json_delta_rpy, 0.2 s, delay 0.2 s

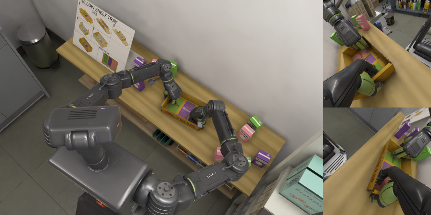R 503 -139 823, -7 -25 -97, 11 96 -25, 36, tips 15 21 124, 24 72 125, 6 72 125, -10 40 66, -21 39 60. L 543 63 820, -11 16 -98, 20 97 14, 3, tips 19 -34 124, 23 -54 122, 5 -51 120, -9 -43 53, -22 -42 51. Base. Camera -87 -312 2116, 39 26 -88, 53 -85 -1

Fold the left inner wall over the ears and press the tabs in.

{"right": {"position": {"x": 3.6, "y": -2.0, "z": 13.4}, "grip": 0.60, "thumb": {"thumb_x": -0.5, "thumb_y": 1.4, "thumb_z": 0.0}, "index": {"index_x": 0.1, "index_y": -4.3, "index_z": -0.3}, "middle": {"middle_x": 0.0, "middle_y": -0.4, "middle_z": 0.1}}, "left": {"position": {"x": 0.6, "y": -2.1, "z": 10.1}, "grip": 0.28, "thumb": {"thumb_x": -1.5, "thumb_y": 12.3, "thumb_z": 0.2}, "index": {"index_x": 0.8, "index_y": -15.3, "index_z": 2.1}, "middle": {"middle_x": 0.0, "middle_y": -13.9, "middle_z": 3.0}, "ring": {"ring_x": 0.2, "ring_y": 1.8, "ring_z": 3.5}, "little": {"little_x": -0.5, "little_y": 1.1, "little_z": 1.0}}}
